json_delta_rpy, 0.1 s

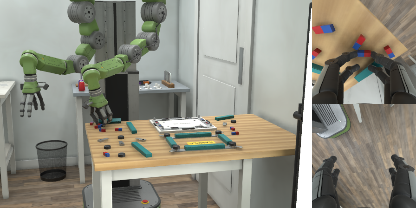R 306 -464 73, 0 1 -100, 92 -38 0, 126, tips 18 -74 147, 18 74 147, -18 74 147, -18 -74 147. L 395 -131 20, -16 22 -96, -82 -58 1, 28, tips 18 22 147, 18 -22 146, -18 -18 146, -18 18 144. Base. Camera 2313 -312 509, -95 22 -20, 23 97 0

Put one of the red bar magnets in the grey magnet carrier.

{"left": {"position": {"x": -0.2, "y": 1.1, "z": 5.9}, "rotation": {"roll": 0.2, "pitch": 0.0, "yaw": -0.5}, "grip": 0.10, "index": {"index_x": 0.0, "index_y": 1.1, "index_z": -0.5}, "ring": {"ring_x": 0.0, "ring_y": -1.1, "ring_z": -0.1}}}
